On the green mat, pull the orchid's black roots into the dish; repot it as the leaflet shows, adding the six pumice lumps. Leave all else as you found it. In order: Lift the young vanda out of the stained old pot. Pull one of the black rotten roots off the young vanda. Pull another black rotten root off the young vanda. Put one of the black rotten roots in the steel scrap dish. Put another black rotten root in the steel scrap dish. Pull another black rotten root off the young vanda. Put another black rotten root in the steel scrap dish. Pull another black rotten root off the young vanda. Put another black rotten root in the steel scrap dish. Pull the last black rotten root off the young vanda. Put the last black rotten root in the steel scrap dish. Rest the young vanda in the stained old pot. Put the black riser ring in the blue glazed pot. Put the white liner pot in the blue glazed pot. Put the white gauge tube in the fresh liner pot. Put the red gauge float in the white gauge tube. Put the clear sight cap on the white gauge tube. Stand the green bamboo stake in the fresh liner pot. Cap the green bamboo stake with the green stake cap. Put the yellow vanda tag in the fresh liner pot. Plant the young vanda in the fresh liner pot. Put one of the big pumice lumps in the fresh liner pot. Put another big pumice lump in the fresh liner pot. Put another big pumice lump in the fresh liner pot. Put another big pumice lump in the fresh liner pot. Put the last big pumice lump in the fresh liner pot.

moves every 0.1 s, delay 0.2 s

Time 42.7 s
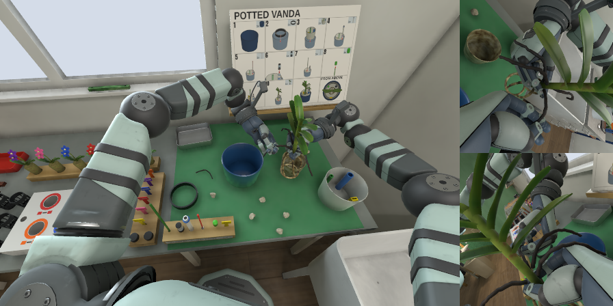C551 R543600328454519413419531550000t510534604i515539604m505538552r491536547e593576284 L530594327520492402441419495000t512454598i519461603m504468597r491466550e459558321 E515551

Rt508519492 L489490498t508471473i492525483
L490492497t507480482i495516489m499505497r500499499
L491493497t507479481i494517489m499506496r500499499
L491493497t507478479i494517488m499507495
L492493497t507477478m499507494r500499499
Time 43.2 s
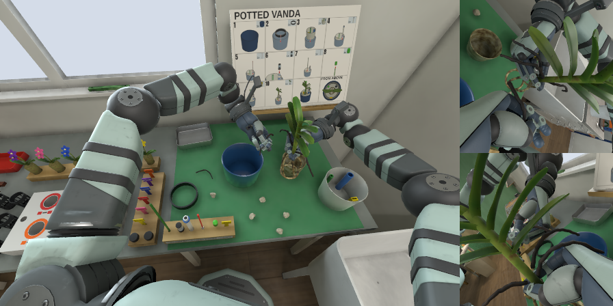C551 R543600328455519413418531549000t509534604i515539604m505538553r491537547e593576285 L525590327521492402441419494000t513446594i518465602m504472596r491465548e454556321 E515551

L495495497i493519487m499508494
Rt509519492 Li494518487
hold
hold
Lt507479481i495517488m499506494r500500499
